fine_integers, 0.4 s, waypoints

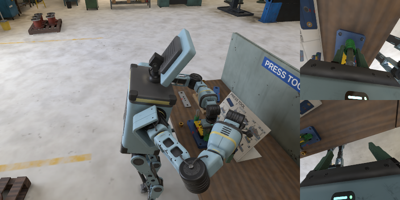R 345 -350 315, 0 1 -100, 0 -100 -1, 110. L 393 -45 111, 0 0 -100, -99 -10 0, 35. Base. Camera -54 -941 1087, 5 80 -60, 100 -6 0
34510,-34995,31508,-31364,4,-50,11000,39324,-4494,11055,-23323,21003,-22,3474,0,0,0

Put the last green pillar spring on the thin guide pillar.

34487,-35011,31527,-31363,7,-49,11000,39309,-4500,9440,-23317,21014,-36,2255,4,12,-2
